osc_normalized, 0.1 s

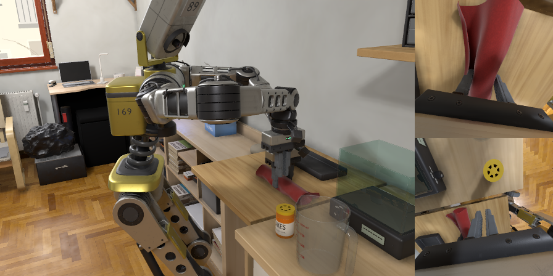R 388 -251 142, 0 0 -100, -92 -39 0, 9. L 430 -71 22, 0 0 -100, -92 -38 0, 45. Base. Camera 175 -1191 568, 1 95 -32, 100 -2 -4

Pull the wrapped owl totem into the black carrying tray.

[0.000, 0.000, 0.000, 0.000, 0.000, 0.000, 0.83, 0.000, 0.000, 0.000, 0.000, 0.000, 0.000, 0.37, 0.000, 0.000, 0.000]
